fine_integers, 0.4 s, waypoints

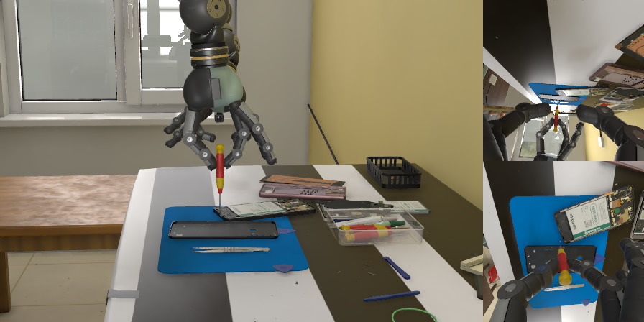R 337 40 805, 10 -3 -100, 99 9 9, 6, tips 0 -13 144, 23 78 145, 0 10 146, -23 78 145. L 348 270 788, 0 -71 -71, 100 0 0, 29, tips 0 24 129, 23 -102 129, 0 -23 131, -23 -103 129. Base. Camera 321 -1054 1051, 4 97 -22, 100 -4 0
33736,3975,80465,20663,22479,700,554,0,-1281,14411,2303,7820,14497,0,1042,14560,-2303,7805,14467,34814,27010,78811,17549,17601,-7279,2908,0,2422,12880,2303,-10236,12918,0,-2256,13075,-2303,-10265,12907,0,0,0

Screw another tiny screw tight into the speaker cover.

33886,4196,80293,20667,22480,697,0,0,598,13467,2303,7789,14511,0,-1790,12932,-2303,7830,14463,34819,27009,78809,17560,17608,-7267,2910,0,2410,12885,2303,-10162,13002,0,-2267,13067,-2303,-10256,12916,-1,-1,-1
